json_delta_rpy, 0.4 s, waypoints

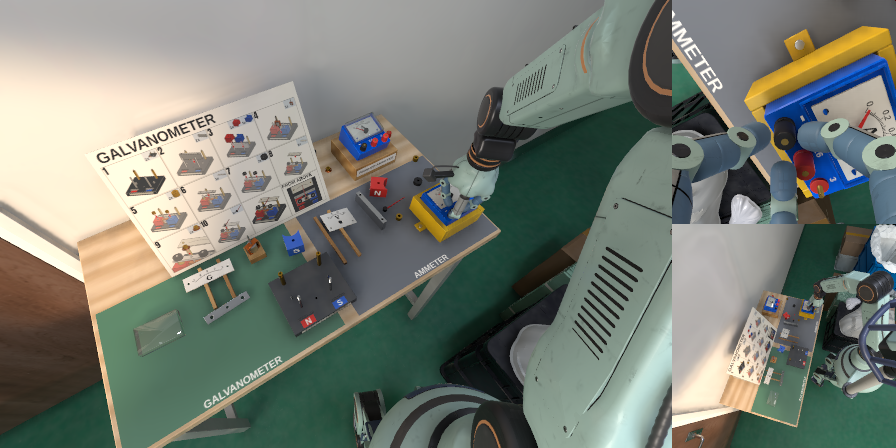R 424 -88 103, 0 0 -100, 87 -50 0, 22, tips 0 -19 147, 16 10 146, -17 9 147. Base. Camera 40 206 677, 53 -4 -85, -7 -100 0

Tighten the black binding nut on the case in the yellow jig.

{"arm": {"position": {"x": -0.1, "y": 0.0, "z": 0.2}, "rotation": {"roll": 0.1, "pitch": -0.1, "yaw": 51.7}, "index": {"index_x": 0.0, "index_y": -0.5, "index_z": 0.0}, "middle": {"middle_x": 0.3, "middle_y": -0.6, "middle_z": 0.0}}, "base": {"forward": -0.1, "left": 0.1, "turn_left": 0.0}}
